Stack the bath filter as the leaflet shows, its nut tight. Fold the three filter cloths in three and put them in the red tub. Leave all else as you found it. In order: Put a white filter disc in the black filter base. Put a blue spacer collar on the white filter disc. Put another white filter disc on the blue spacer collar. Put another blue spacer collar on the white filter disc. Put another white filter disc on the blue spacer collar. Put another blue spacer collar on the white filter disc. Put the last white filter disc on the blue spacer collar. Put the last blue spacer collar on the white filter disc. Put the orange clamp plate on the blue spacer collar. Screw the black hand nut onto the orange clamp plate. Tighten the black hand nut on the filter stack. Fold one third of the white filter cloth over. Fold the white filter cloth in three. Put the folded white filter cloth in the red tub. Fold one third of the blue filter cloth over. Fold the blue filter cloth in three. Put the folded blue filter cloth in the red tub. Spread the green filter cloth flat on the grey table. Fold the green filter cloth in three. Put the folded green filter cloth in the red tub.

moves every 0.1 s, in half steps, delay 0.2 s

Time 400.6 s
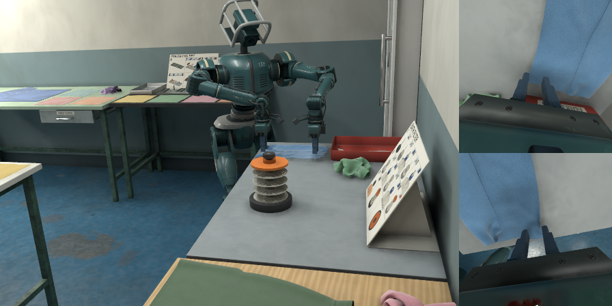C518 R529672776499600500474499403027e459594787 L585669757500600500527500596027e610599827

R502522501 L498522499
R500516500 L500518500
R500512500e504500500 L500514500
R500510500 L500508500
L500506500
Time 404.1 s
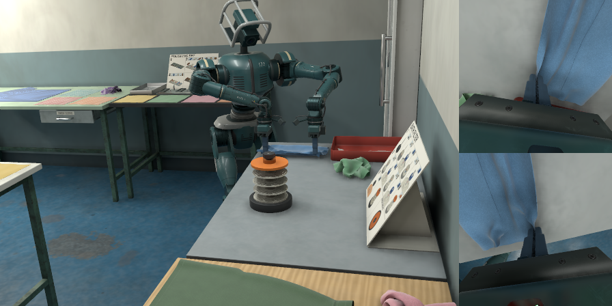C518 R531674780497600491474490404003e463592788 L586671762498599490527510596002e619598833

R508482520479500505500 L509480522479500505500
R509486522479500507500 L510484525479500507500
R509490522479500507500e543478508 L511488528479500507500
R507492521477500506500e540476509 L512490526477500506500
R508494524477500506500 L511494528477500506500
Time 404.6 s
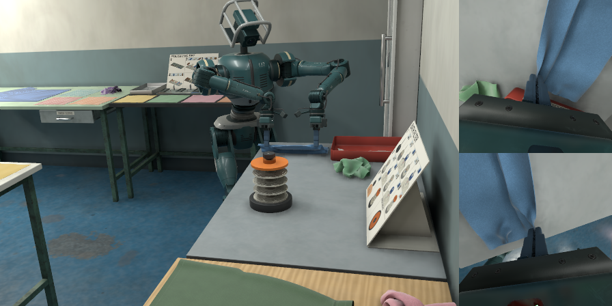C518 R533668785491595470476469408003e472585789 L588665769492595470526531592002e634594847

R508498524477500506500 L512498529477500506500
R508500524477500506500 L512502529477500506500
R510502525477500506500 L510506530477500506500
R510506525477500506500 L510510530476500508500
R508510524477500506500 L511512528476500508500
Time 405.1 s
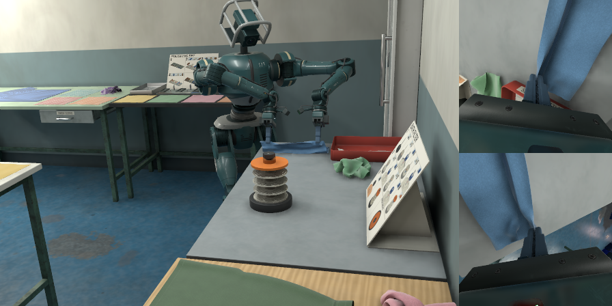C518 R535667791487586451478449417003e484582792 L591664776487586451524551583002e643597862

R508512524474500507500 L512516526476500508500
R506514523474500507500 L510518525476500508500
R507516521477500506500 L509522522477500506500
R505518516479500505500 L508522520478500504500
R504514513484500505500 L506518514482500504500
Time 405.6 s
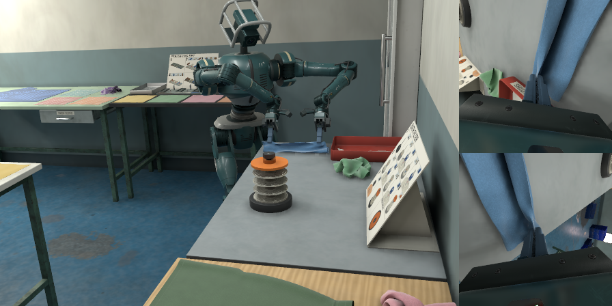C518 R537670797483574435481433429003e497585797 L594667782482574435520567571002e647602874

R503508508489500504500e520524510 L504512509489500504500
R501504503495500502500 L503504504495500502500
hold
L500500500
hold
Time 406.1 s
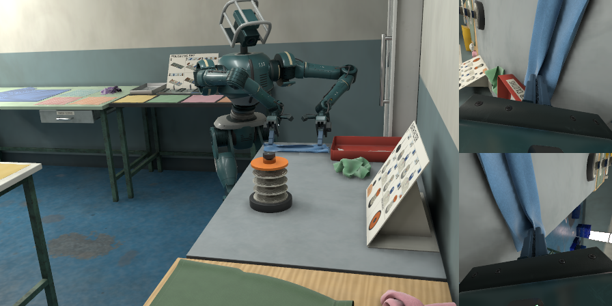C518 R539673799480564426484423438003e505591801 L595671786480564426517577562002e648608882

hold
R502500501497500501500 L500500500497500501500
R502498501495500502500 L497498501495500502500
R506498501492500503500 L496496503492500503500
R507496499490500502500 L494494504490500502500
R507496499490500502500 L494496504490500502500
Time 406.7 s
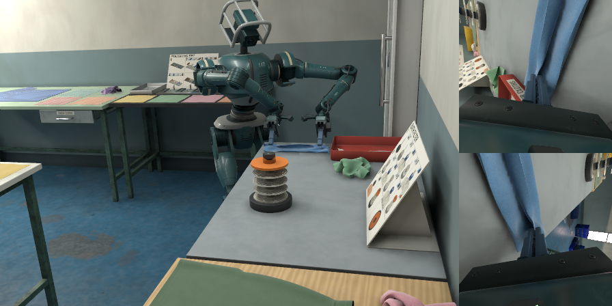C518 R539672799480562424485422440003e507591802 L595671786479562424517578560002e648609883

R504496500493500501500 L495498502492500503500
hold
R501500498 L500500500
hold
hold
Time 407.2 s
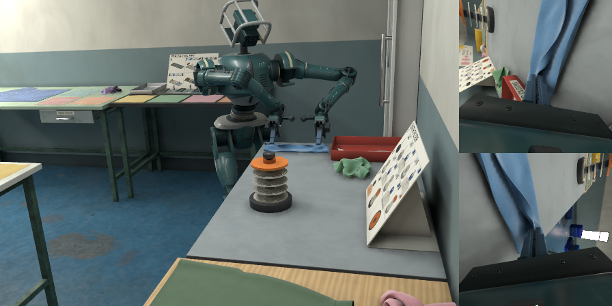C518 R540671799479557421485418444003e509592804 L593670786478557421515582555002e648611885

R496496498499500502513 L502496496500500500514
R496492496499500502528 L504490493500500500528
R495488493 L503486490
R493486492 L501488489
R494490495 L499492493
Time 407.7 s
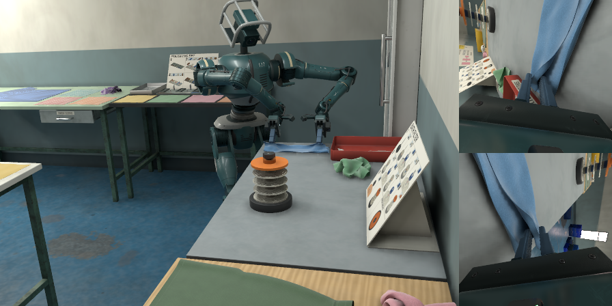C518 R540671798479557421486418445021e509591803 L594669785478557421515582555022e648610885

R497494496 L499494497
R501496503503500499500 L501496503503500499500
R501496507506500496500 L504496506505500498500
R502496514511500496500 L507494513511500496500
R501494521518500496504 L508494520516500495504
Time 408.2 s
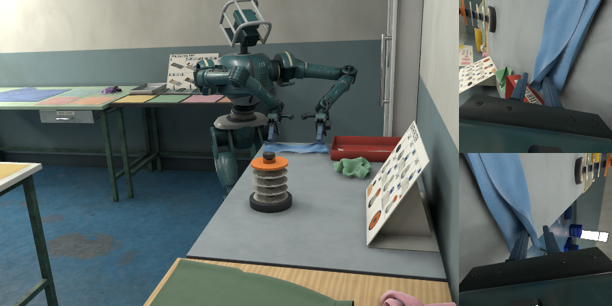C518 R539668798479559422485419443031e506589802 L594667785478559422516581556030e648608884

R502490523521500495500 L509492522521500495500
R501490521523500494500 L509490522523500494500e502468496
R502488519526500493500 L507488517526500493500e502462487
R500486513529500492500 L507488513527500491500e499468479
R497488510528500494500 L505488507529500492500
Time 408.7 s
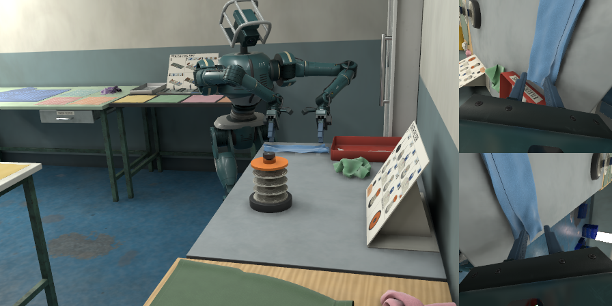C518 R539666804483574435481432429035e500586798 L597664790482573434520568570034e649601883

R496488507526500493500 L505488507528500494500
R497490505519500494500 L502490505521500495500
R498494504513500497500 L503494504513500496500
R501498503507500499500 L501496503
L500498500503500499500
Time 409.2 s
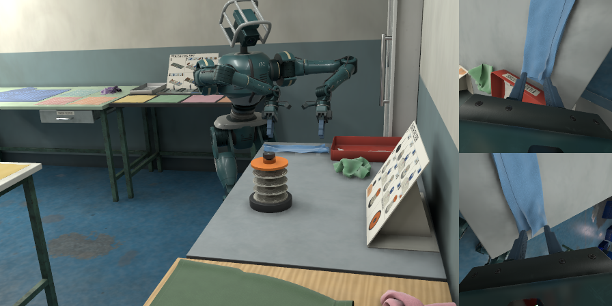C518 R539663806487586450478449417035e490585794 L598662792487586450524551582034e648596878

R500500500
hold
R498500499500500500506 L500500500500500500506
R498500499501504498500 L501500498502496501500
R499500497502510496500 L501500498505490503500
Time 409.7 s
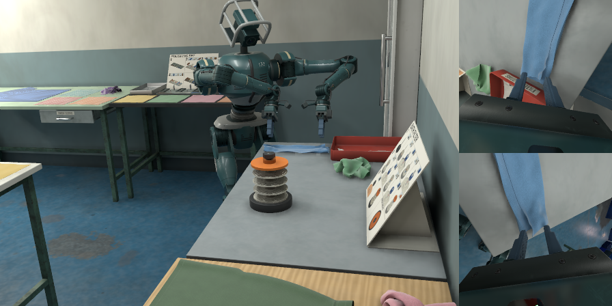C518 R539663806487587452478450416038e489585793 L598662792487586451524550583038e648595877

R497500496505518491500 L500500496509482505500
R496500496508524488500 L499500493512476506500
R496498496509530487500 L498500490513470509500
R496498494510532485500 L498498490515468510500
R496500494510532485500e475506492 L499498493516468508500
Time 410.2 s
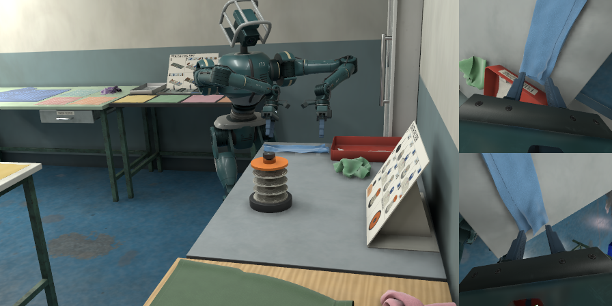C518 R538663805486590458460456419041e485587792 L597661790491590457507544590040e647595873

R496500494510532485500 L497498492516468508500
R496498494508532484500 L499500493516468508500
R496498494508532484500 L500500491516468508500
R496498494510532485500 L497498492516468508500
R498498495510532485500 L497498492516468508500e488492474
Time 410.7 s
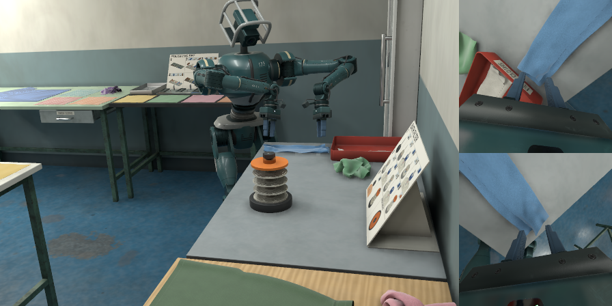C518 R537663804488594468435469431041e479589790 L597661789495594467480531593040e645594867

R498500495509532487500 L499500493516468508500
R497500496509532487500 L499500493514468507500
R496500496508532488500 L499500493512468506500
R497502496508534488500 L499500493512466506500
R497504496507534490500e481506497 L499502493512466504500
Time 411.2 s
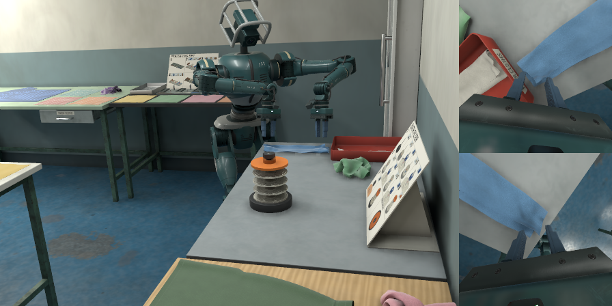C518 R536663802493598480413485453041e471593788 L597661787496598480449515584040e641593859

R497504496509534491500 L500502496512466504500
R496504496509534491500 L500504496512466504500e488492480
R497504496509536491500 L500504496512464504500
R497504496506534492500 L501502494510466503500
R497502496506534492500 L501502494510466503500
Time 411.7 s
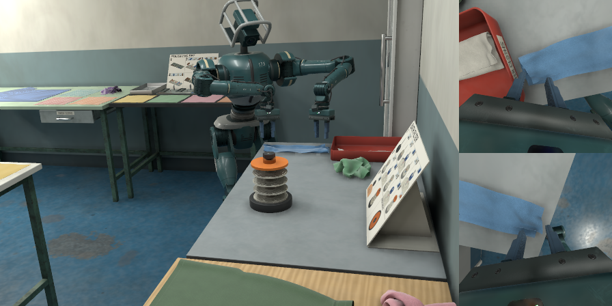C518 R536664802497599489402495483041e466595787 L597661785497599489424505565040e638592853

R496504498508534493500 L500502496512466504500
R497504496509534491500 L500502496512466504500
R499504497508532493500 L500502496510468503500
R499502497506530492500e482502500 L500502496510470503500
R499502497505524494500 L499502497508476502500
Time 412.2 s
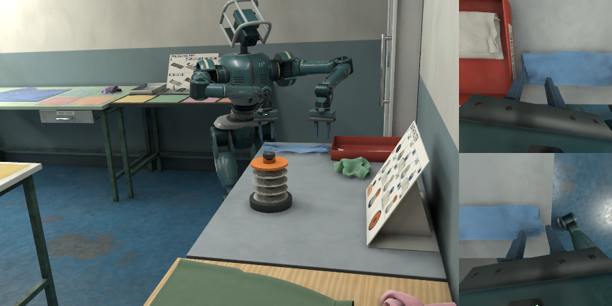C518 R535664801502600496401502513041e461599787 L597662784497600498408498539040e635592849

R498502499504516497500 L499502497504484502500
L501502498502494501500
hold
L500500500
hold
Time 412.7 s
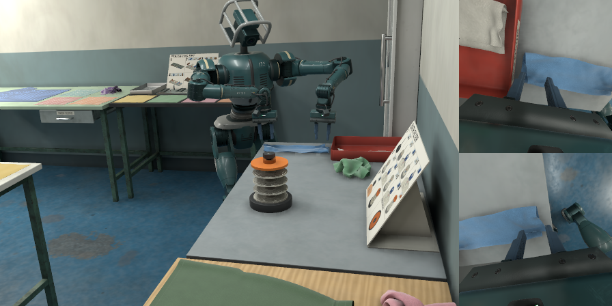C518 R535665801504600499403504526041e459599787 L597662783495600501404495527040e634593848

R501500498500500500506
R501508498
R499518497 L498504499
R499530497 L498506499
R499538497 L497510501
R499542497 L497510501
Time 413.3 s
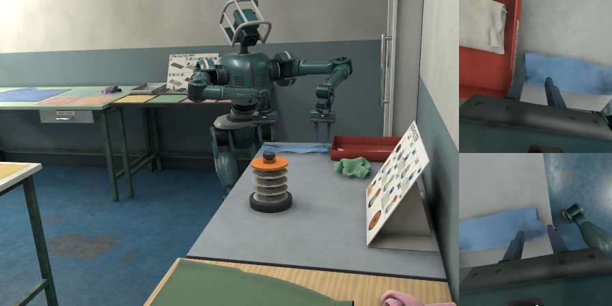C518 R535668800504600499403504526047e459601787 L597663783496600501404495527040e634593847

R499536497 L498512499
R500528500 L498512499
R502520501 L498512499
R500516500 L498512499
R498512499 L498510499
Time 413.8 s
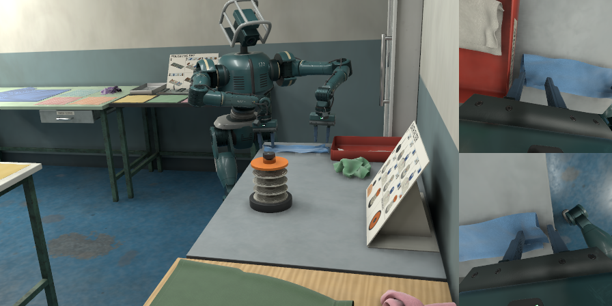C518 R535677800504600499403504526047e460606788 L596666783495600501404495527040e633594847

R500508500 L498508499
R500506500
L500504500
hold
hold
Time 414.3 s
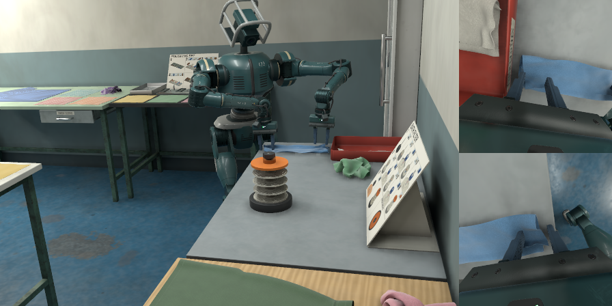C518 R535678800504600499403504526047e460607788 L596667783496600501404495527040e633595846

hold
R500506500500500500495
hold
hold
hold
R500506500501500503495
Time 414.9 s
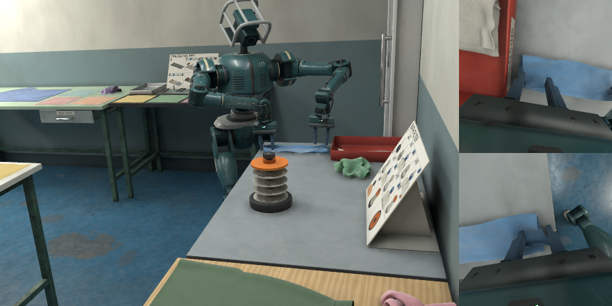C518 R535678800504600498403505525042e460607788 L596668783496600501404495527040e633595846

hold
R497506501
hold
R497506501500500500494
hold
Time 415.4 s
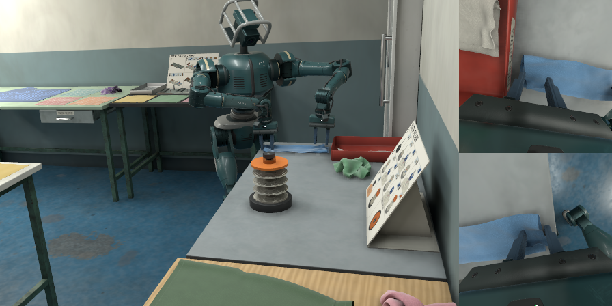C518 R535678800504600498403504525037e460607788 L596668783496600501404495527040e633595846

hold
hold
R497506501501500503496
hold
hold
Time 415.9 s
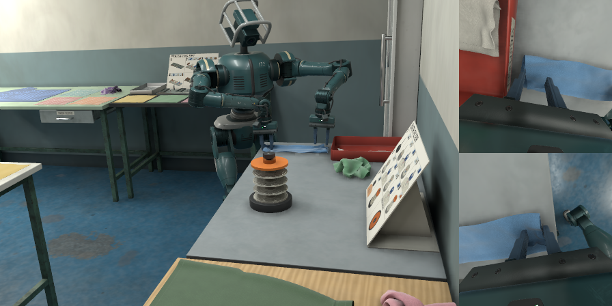C518 R535678800505600498403505525028e460607788 L596668783496600501404495527040e633595846

hold
R497506501502500501495
hold
hold
hold
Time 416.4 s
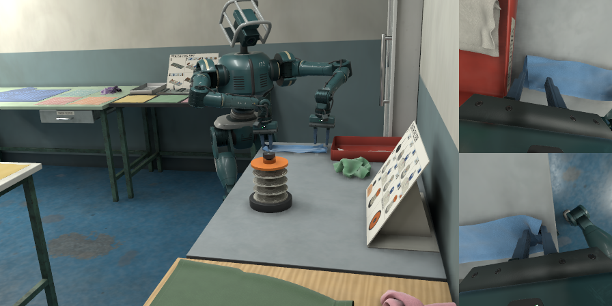C518 R535678800505600499403505525023e460607788 L596668783496600501404495527040e633595846

R497506501501500503495
hold
hold
hold
R497506501501502503495
hold
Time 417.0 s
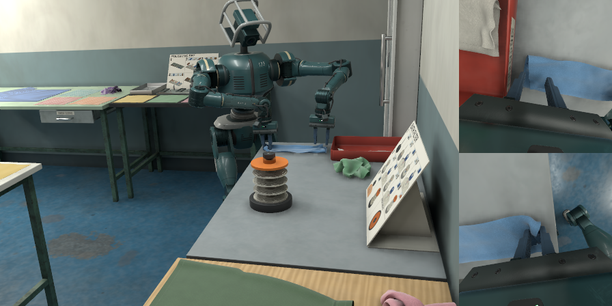C518 R535678800504600499403505525019e460607788 L596668783496600501404495527040e633595846

hold
hold
R497508501500500500495
hold
hold
hold
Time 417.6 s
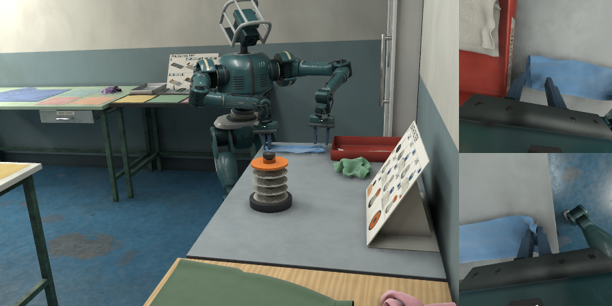C518 R535678800505600498404505526010e460607788 L596668783496600501404495527040e633595846

R496508503501500503497
R496508503501500503497
R497508501502500501497
hold
hold
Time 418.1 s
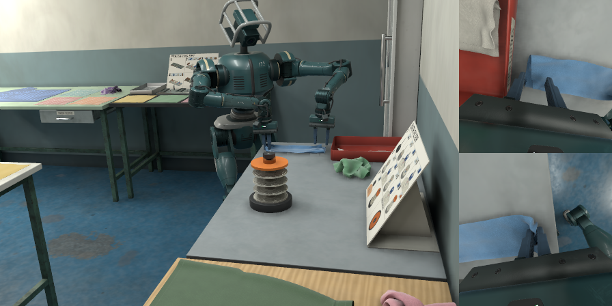C518 R535678800504600498404505526009e460606788 L596668783496600501404495527040e633595846

R497508501501500503500
hold
hold
L499506497
L500514496
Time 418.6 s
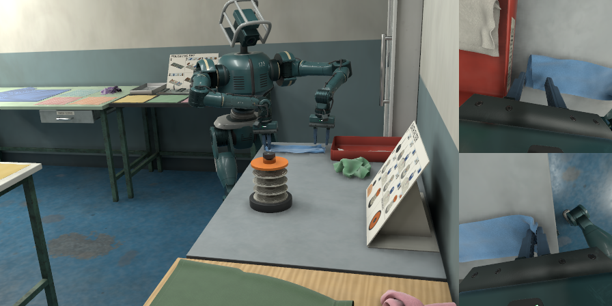C518 R535678800504600498403504526008e460607788 L596668783496600501404495527040e633595846

L500526496
L500530496e494510490
L500530496e495506493
L502522496
L501518498
